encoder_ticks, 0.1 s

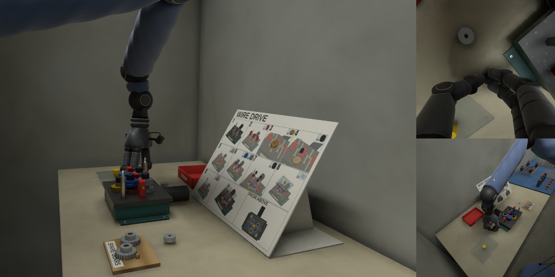R joints 110 12 -116 112 -65 13 -35, 623 49 22, -5 -5 -100, -73 -68 7, 5, tips 0 -13 175, 15 14 177, -15 15 178. Torso joints 605. Camera 340 -1029 323, 44 89 -14, 90 -44 3
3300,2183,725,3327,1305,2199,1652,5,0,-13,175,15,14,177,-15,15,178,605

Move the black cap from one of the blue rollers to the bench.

3299,2184,725,3326,1306,2198,1651,0,0,-14,175,15,13,177,-15,14,178,605
